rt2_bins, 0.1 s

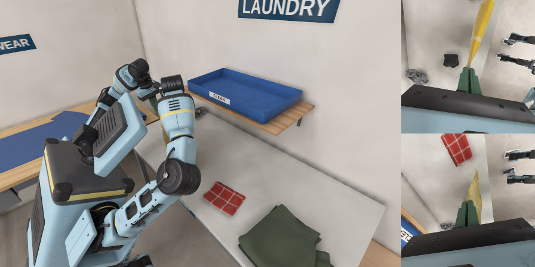R 487 -127 398, 18 12 -98, -98 0 -18, 2. L 489 124 391, 17 -10 -98, -99 -1 -17, 2. Base. Camera 147 -715 860, 47 65 -59, 79 -62 -6

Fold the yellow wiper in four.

0 128 128 128 128 128 128 252 128 128 128 128 128 128 253 127 127 128
